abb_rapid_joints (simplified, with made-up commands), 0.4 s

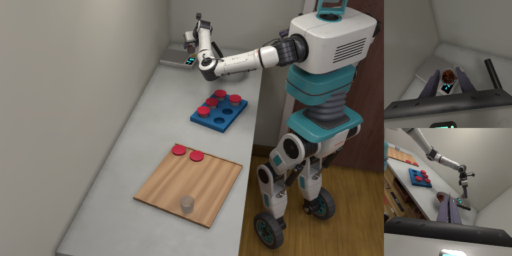R joints 11 10 13 127 -93 95 116, 395 -82 224, 23 94 -24, 91 -12 40, 3. L joints 57 43 -51 84 -131 59 21, 701 274 115, 70 -14 -71, -19 -98 0, 51. Torso joints 360. Base. Camera -938 1254 1091, 66 -40 -63, -51 -86 1
T_ROB_R: MoveAbsJ [11.2,10.4,12.6,127.1,-93.5,95.5,115.9], v10, fine, tool0;
T_ROB_R: g_MoveTo 3.4;
T_ROB_L: MoveAbsJ [57.1,42.8,-50.6,83.6,-131.1,59.0,21.4], v10, fine, tool0;
T_ROB_L: g_MoveTo 50.7;
Set_torso [360.2];
Set_base [0.0,0.0,0.0];

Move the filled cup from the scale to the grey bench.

T_ROB_R: MoveAbsJ [11.2,10.3,12.4,127.2,-93.7,95.4,115.9], v80, fine, tool0;
T_ROB_R: g_MoveTo 0.0;
T_ROB_L: MoveAbsJ [57.1,42.9,-50.6,83.5,-130.9,58.9,21.2], v150, fine, tool0;
T_ROB_L: g_MoveTo 48.8;
Set_base [0.0,0.0,4.3];
